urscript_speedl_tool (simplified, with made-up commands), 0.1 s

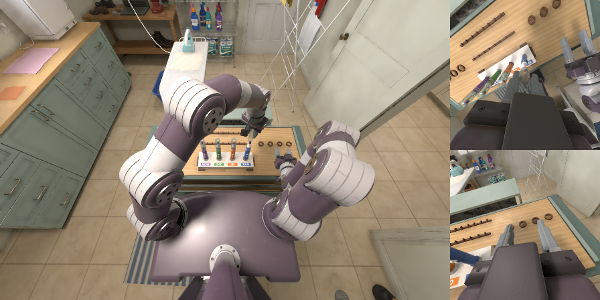R 307 702 394, 13 38 92, 99 1 -15, 52. L 124 555 407, 9 99 10, 76 0 -66, 25. Base. Head 0 60. Camera 864, 0 87 50, 100 0 0

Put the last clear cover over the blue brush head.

right: speedl(in_tool([0.000, 0.000, 0.000, 0.00, 0.00, 0.00]), a=5)
right: rq_move(115)
left: speedl(in_tool([-0.005, 0.017, 0.041, 0.00, 0.00, 0.00]), a=5)
left: rq_move(202)
set_base([0.000, 0.000, 0.00])
set_head([0.00, 0.00])
